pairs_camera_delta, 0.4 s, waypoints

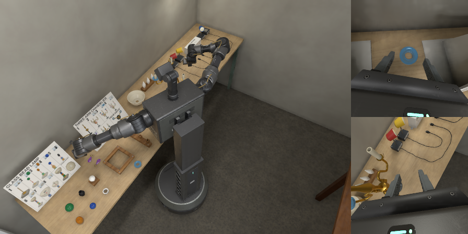R 113 -479 2120, -6 -5 100, 99 -11 5, 46. L -790 255 1966, -38 1 92, 80 -50 33, 76. Base. Camera 1752, -4 -59 -80

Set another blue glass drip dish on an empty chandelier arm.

R: position x=+0 y=+0 z=+0 | L: position x=-12 y=+5 z=+35 rotation rx=+0.0 ry=-0.1 rz=+0.0 | base forward=+0 left=+0 turn_left=+0.0
